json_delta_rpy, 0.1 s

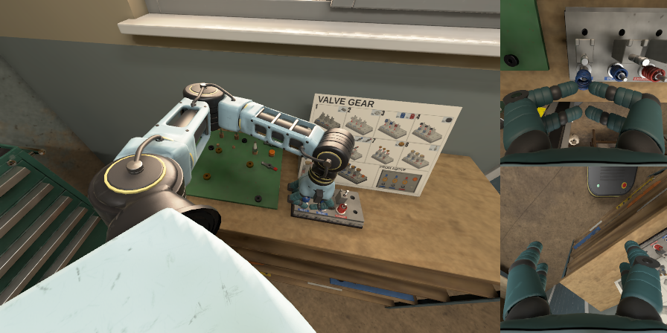R 376 -263 304, 0 0 -100, 0 100 0, 112, tips 19 -66 131, 19 66 131, -19 66 131, -19 -66 131. L 392 156 85, 0 0 -100, 64 -76 0, 11, tips 19 13 109, 19 -14 109, -19 -9 107, -19 10 107. Base. Head 51 50. Camera 102 60 565, 40 50 -77, 78 -63 0

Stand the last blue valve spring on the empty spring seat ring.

{"left": {"position": {"x": -0.4, "y": -0.1, "z": -5.5}, "grip": 0.00}}
